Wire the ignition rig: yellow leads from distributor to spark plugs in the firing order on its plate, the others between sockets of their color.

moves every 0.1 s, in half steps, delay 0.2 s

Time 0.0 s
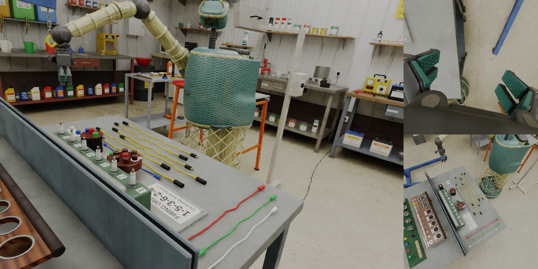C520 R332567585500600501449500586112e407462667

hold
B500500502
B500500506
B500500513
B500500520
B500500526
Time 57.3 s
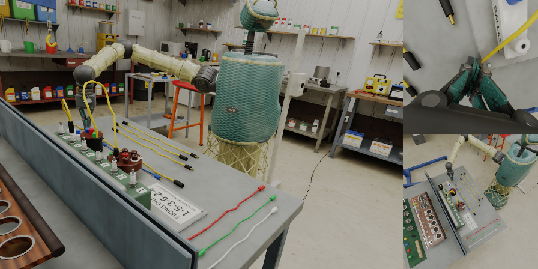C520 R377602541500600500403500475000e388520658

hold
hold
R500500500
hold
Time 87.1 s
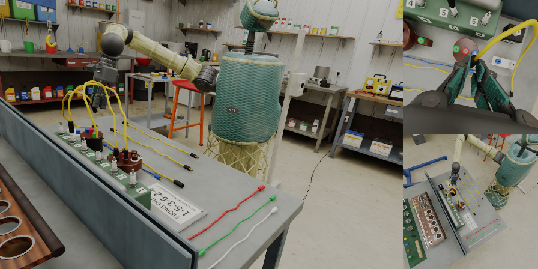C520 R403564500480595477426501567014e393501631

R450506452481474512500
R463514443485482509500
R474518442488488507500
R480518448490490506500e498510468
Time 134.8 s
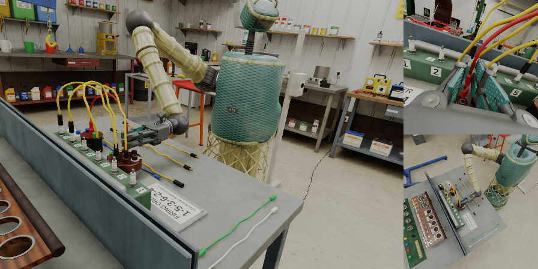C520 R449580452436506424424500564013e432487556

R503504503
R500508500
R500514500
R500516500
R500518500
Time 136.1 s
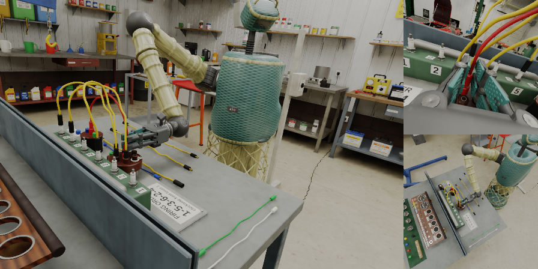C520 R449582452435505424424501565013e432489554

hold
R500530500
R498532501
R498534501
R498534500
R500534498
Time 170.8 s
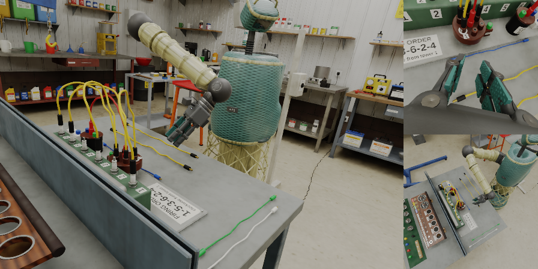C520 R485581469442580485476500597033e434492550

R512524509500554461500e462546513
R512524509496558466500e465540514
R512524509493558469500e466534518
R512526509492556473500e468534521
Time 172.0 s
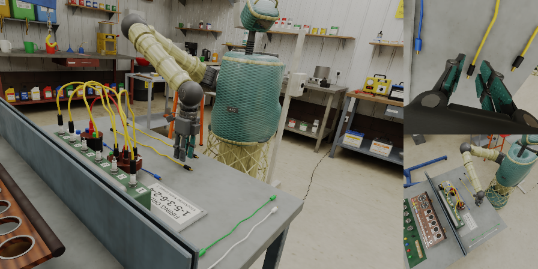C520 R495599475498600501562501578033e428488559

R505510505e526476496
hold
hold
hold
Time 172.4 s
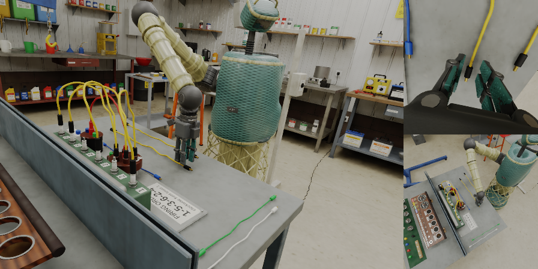C520 R496603477500600500566500575033e437478558

hold
hold
R498508500500498500497e505498497
R496518499500496500491e510496494
R498522500e517494490
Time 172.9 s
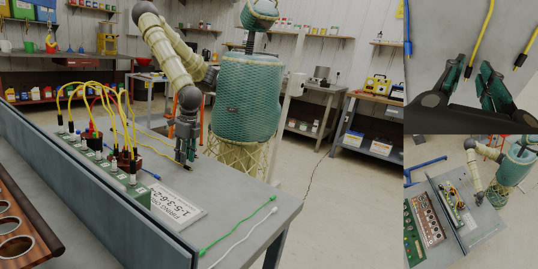C520 R496603477500600500566500575033e437478558

R500524500e521492489
R502522500e521490489
R500518500e519492490
Re512494495
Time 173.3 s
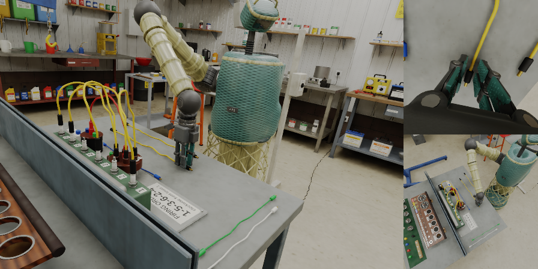C520 R495608477500600500565500576024e441477556

hold
R500504500
R500504500498500500476
hold
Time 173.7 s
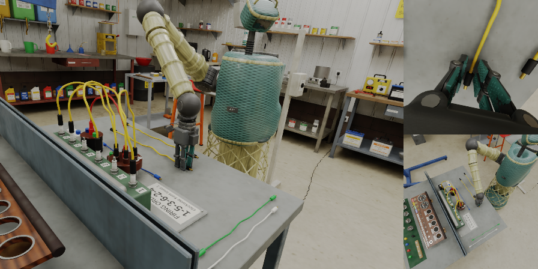C520 R495609477500600500565500576024e443475554

hold
R500504500
hold
hold
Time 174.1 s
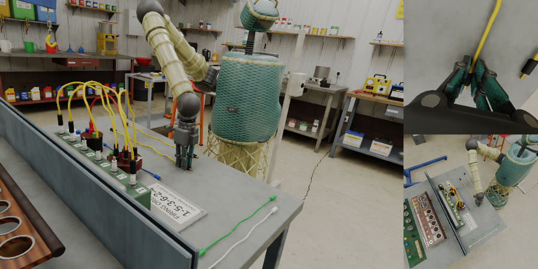C520 R495609477500600499565500576013e443475555

R500492500e510490501
R500478500e517476506
R502460500e525462515
R502454500e530458518
R500468500e522472512
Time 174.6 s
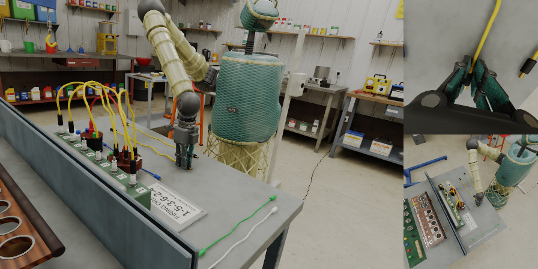C520 R495608477500600499565501576012e445473556

hold
hold
hold
R502498500
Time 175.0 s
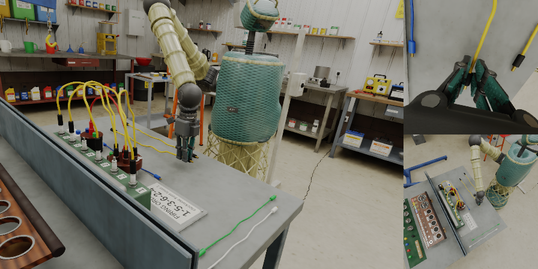C520 R495601477500600499565501576012e449466558

R502496500502498500500
R499486498506494501500e517490498
R497474497511488505500e532482496
R494460492520478511500e530490487
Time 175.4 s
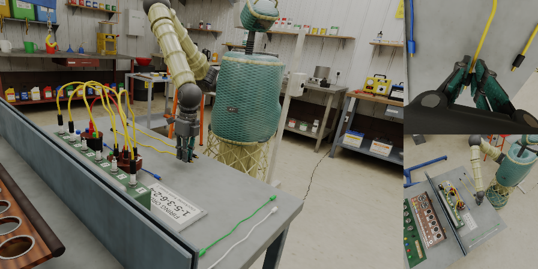C520 R495601477500600500564500577012e449467558

R486456488527470515500
R478464482532460521500
R468472481534452527500
R462474486532446535500e567504457
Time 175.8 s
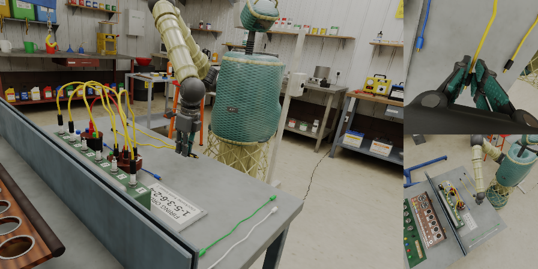C520 R493593475492599513552493585012e455465555

R458474495527442540500e570492470
R452470502518442544500e573474490
R450468504508440548500e573458506
R450468504496440547500e552456522
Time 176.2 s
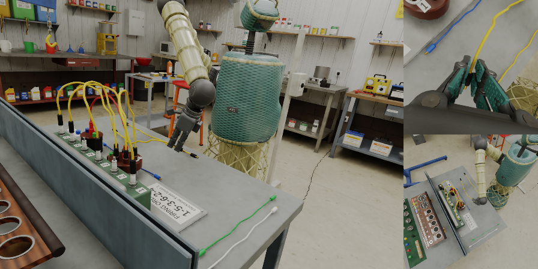C520 R485588473463589526519480596012e467465547

R448468501488440547500e543452534
R446468501481440543500e545448540
R449468499475442541500e547448541
R453470498470444536500e538458537
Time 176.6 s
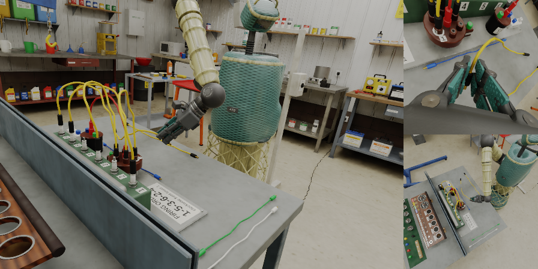C520 R474581473428570501483481597012e479457551

R453474496469448531500e536466530
R451478492471454526500e501486519
R453484484472458522500e463504507
R450494471476466514500
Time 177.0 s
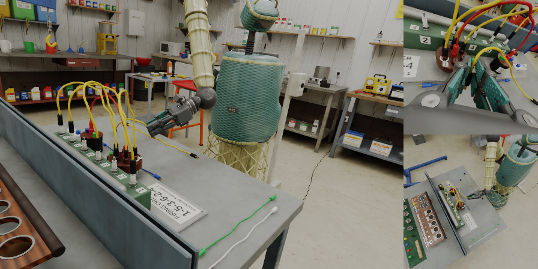C520 R463574473421545458449490586012e488447559

R449504458481476510500
R455508451486484507500
R460510453489488503500
R468510463491492502500
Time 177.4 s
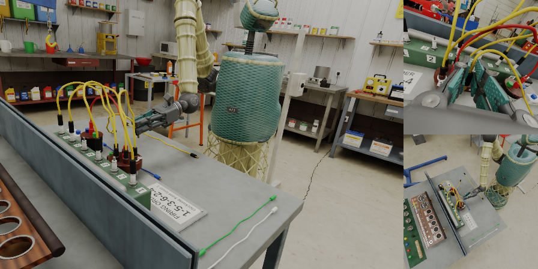C520 R452573466430526434430497572012e478450558

R479506478496494501500
R490502489
hold
hold
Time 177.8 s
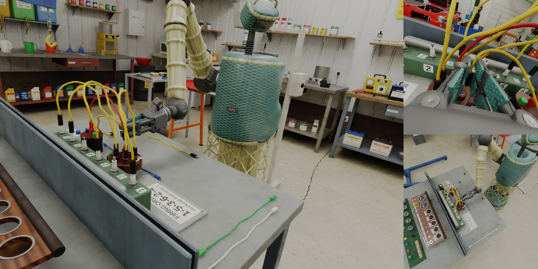C520 R445575458434521428426499568012e471456555

hold
hold
R503504503490500508500e512514478
R506508508481500516500
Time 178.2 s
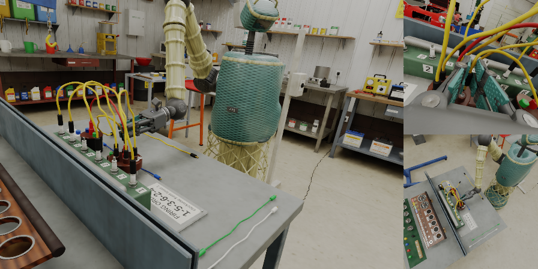C520 R444575458434521428426499567012e471456555

R508512508479500519500
R508512508480500520500
R507516506
R504520501495500505500
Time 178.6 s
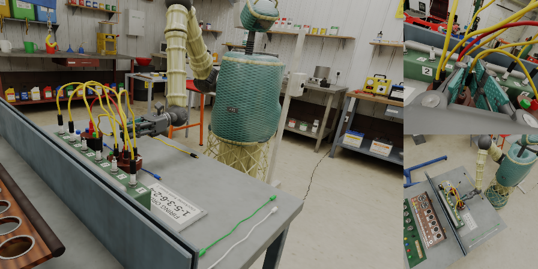C520 R445576459433507426426500567012e473461549

R500522500
R500522500
R500512500
hold
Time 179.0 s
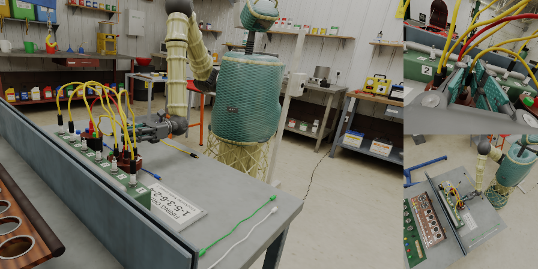C520 R446580460433499426426499567012e474467542

hold
R499506498
R497504497
R495502495
R494502492
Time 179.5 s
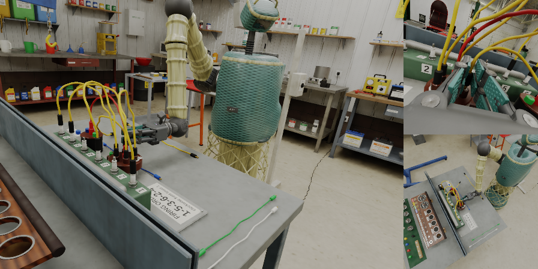C520 R446581460433498426426499567012e474468542

hold
R497502495
R500502500
R503502503
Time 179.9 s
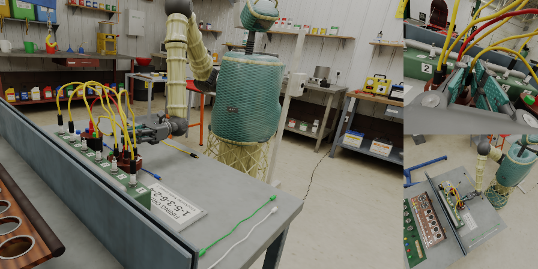C520 R446581460433500426426499567012e474468542

R505502503
R507502506
hold
hold
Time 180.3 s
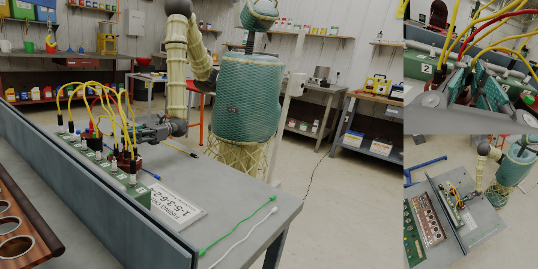C520 R446581460433498426426499567012e474468542

R505502505503500497500
R503508503
R500514500
R500518500
R500522502505500497500
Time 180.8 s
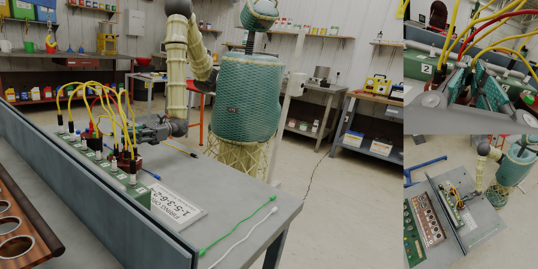C520 R446581460433498426426499567012e474468541

R500526500505500495500
R500520498
R502510500
R504514501
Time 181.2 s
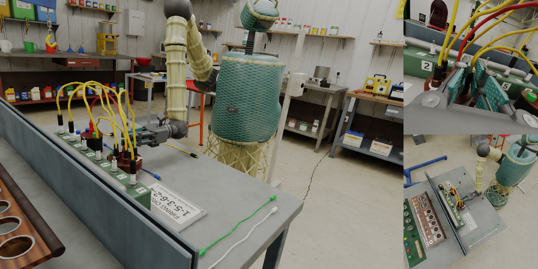C520 R446584460433499426426499567012e474470540

R502520500
R502522500
R502524500
hold
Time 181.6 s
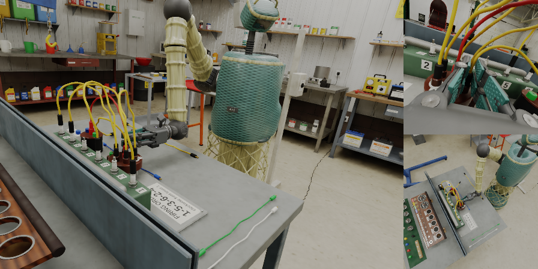C520 R446584460433498426426500567012e473471540

hold
R500510500
R500498500
R502496500
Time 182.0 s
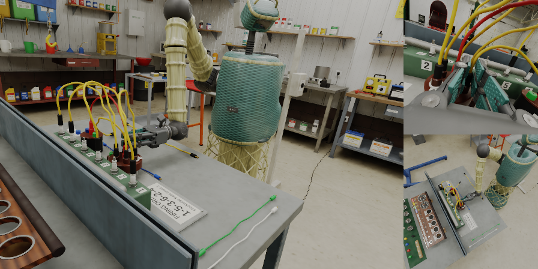C520 R446584460433498426426500567012e474471539

R502496500502500499500
hold
hold
R502498500
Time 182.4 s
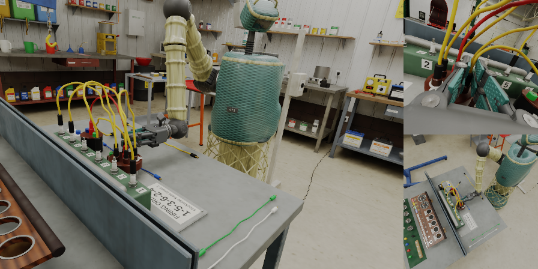C520 R446584460433501426426499567012e473470541

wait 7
R500500500500500500510
R500500500500500500509
hold
hold
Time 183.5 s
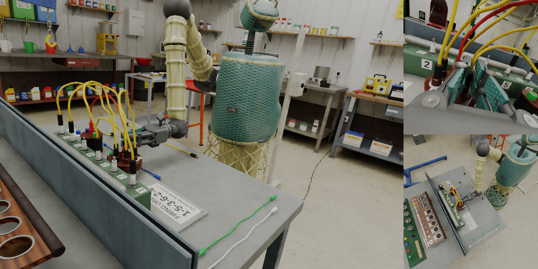C520 R446584460433501426426499567013e473470541

hold
hold
R508496508
R514490516
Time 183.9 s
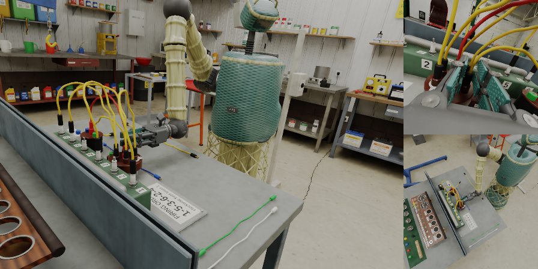C520 R446584460433501426426499567022e473470541

R523486524
R531484533
R541478543
R546474553500500500503
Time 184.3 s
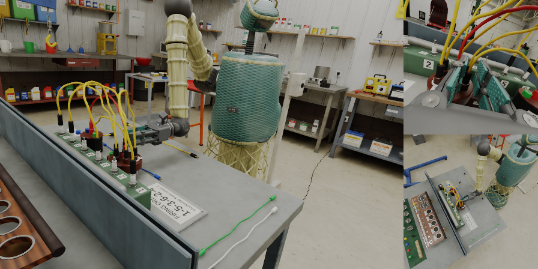C520 R449582463433501426426499567022e474467542

R547472559503500497500
R541472558510500494505e492456547
R522476553521498489500e472444571
R500482548534498482503e465432596
